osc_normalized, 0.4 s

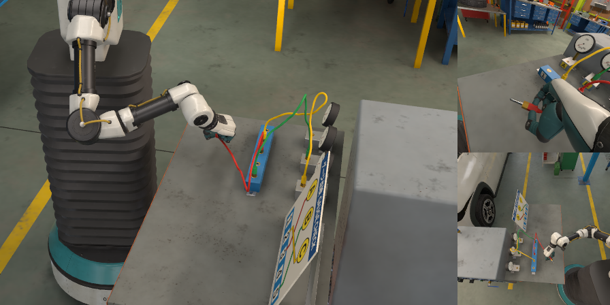R 397 -257 44, -15 33 -93, 90 43 0, 2, tips 18 33 107, 19 56 109, 6 45 62, -10 42 56, -22 41 51. Base. Camera 412 -1885 1214, 1 80 -60, 100 1 3

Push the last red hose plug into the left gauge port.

[0.149, 0.041, 0.145, -0.126, -0.337, 0.060, 1.00, 0.000, 0.000, 0.000, 0.000, 0.000, 0.000, 0.000, 0.000, 0.000, 0.000, 0.000, 0.000, 0.000, 0.000, 0.000, 0.000, 0.000, 0.000]
